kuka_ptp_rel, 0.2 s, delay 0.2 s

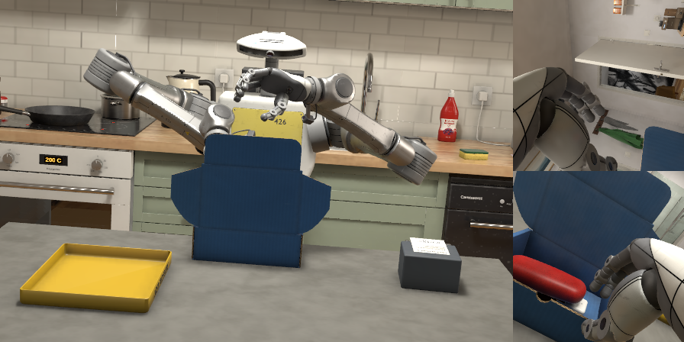R joints 105 58 -105 126 35 -63 116, 662 -68 114, 30 15 -94, 95 1 31, 37, tips 14 24 134, 25 78 136, 7 78 135, -12 78 131. L joints 74 43 -38 100 64 -30 -22, 763 -11 349, 79 -45 -42, 14 79 -60, 56, tips 13 -15 134, 25 -87 136, 6 -87 135, -11 -87 131. Torso joints 581. Base. Camera 2516 91 559, -98 -5 -20, -6 100 6

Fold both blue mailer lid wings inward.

R: PTP_REL {A1 -0.05, A2 0.01, A3 -0.01, A4 -0.07, A5 -0.02, A6 0.08, A7 -0.02}
R: GRIP(37.6)
L: PTP_REL {A1 0.07, A2 -0.04, A3 -0.10, A4 -0.19, A5 0.34, A6 0.13, A7 -0.41}
L: GRIP(55.5)
